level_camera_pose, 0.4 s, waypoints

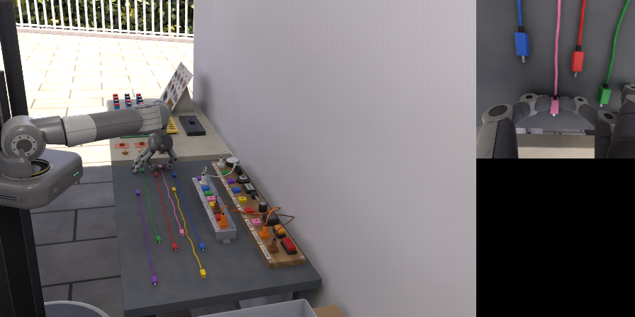R -311 860 1834, -1 100 0, -96 -1 -29, 10, tips 0 -19 157, 30 118 162, 0 14 160, -30 117 163. Base. Camera 863, 2 39 92, 100 -6 0
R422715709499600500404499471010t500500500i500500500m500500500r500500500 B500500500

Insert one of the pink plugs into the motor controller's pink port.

R423713709500600500404500471000t500504498i500490507m500493497r500490507
